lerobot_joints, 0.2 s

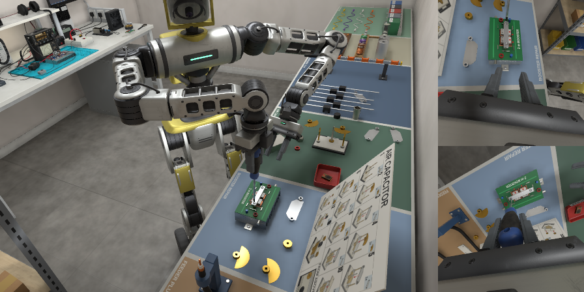R joints 92 9 -89 78 -88 92 37, 468 12 217, 0 0 -100, -53 85 0, 33. L joints 53 75 -85 134 -124 30 7, 345 143 112, 36 -61 -71, -86 -52 0, 34. Torso joints 447. Base. Camera 1045 -276 772, -76 25 -60, 37 93 -7
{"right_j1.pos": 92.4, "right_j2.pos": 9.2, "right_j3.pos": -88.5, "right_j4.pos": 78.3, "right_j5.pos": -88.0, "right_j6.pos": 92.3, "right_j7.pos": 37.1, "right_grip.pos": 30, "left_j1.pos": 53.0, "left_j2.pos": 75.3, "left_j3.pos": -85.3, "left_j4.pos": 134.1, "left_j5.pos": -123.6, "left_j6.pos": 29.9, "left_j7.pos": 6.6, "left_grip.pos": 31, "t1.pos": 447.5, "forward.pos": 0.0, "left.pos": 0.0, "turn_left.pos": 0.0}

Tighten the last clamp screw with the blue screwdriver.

{"right_j1.pos": 92.2, "right_j2.pos": 9.0, "right_j3.pos": -88.3, "right_j4.pos": 78.3, "right_j5.pos": -88.3, "right_j6.pos": 92.5, "right_j7.pos": 10.3, "right_grip.pos": 21, "left_j1.pos": 52.9, "left_j2.pos": 75.3, "left_j3.pos": -85.3, "left_j4.pos": 134.1, "left_j5.pos": -123.6, "left_j6.pos": 29.9, "left_j7.pos": 6.6, "left_grip.pos": 31, "t1.pos": 447.5, "forward.pos": 0.0, "left.pos": 0.0, "turn_left.pos": 0.0}
